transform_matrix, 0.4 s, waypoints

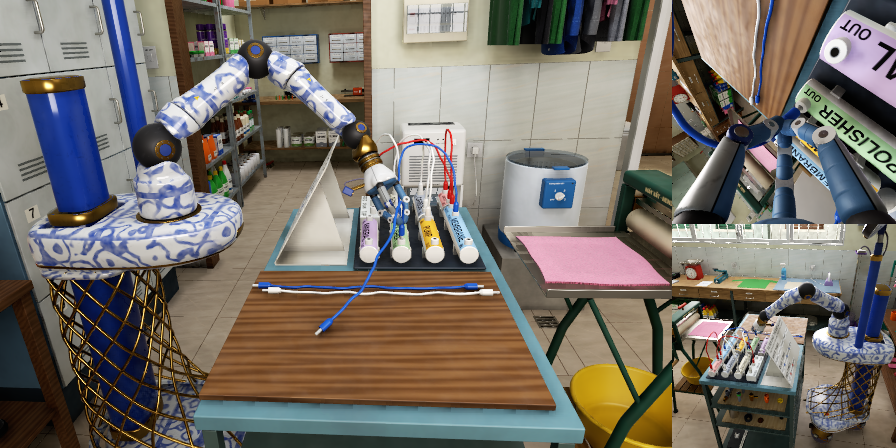R 643 8 926, 42 -50 -76, 22 87 -45, 0, tips 0 -7 147, 1 2 144, -8 6 148. Base. Camera 582 -1065 1345, -8 93 -37, 100 7 -4
matrix: -0.879 0.222 0.422 0.643 -0.020 0.867 -0.498 0.008 -0.476 -0.446 -0.758 0.926; gripper: 0.000; thumb: 0.000 -0.007 0.147; index: 0.001 0.002 0.144; middle: -0.008 0.006 0.148
base: 0.000 0.000 0.000

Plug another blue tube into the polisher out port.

matrix: -0.879 0.222 0.422 0.642 -0.020 0.867 -0.498 0.009 -0.476 -0.446 -0.758 0.922; gripper: 0.012; thumb: 0.000 0.012 0.136; index: -0.015 -0.009 0.132; middle: 0.015 -0.008 0.131
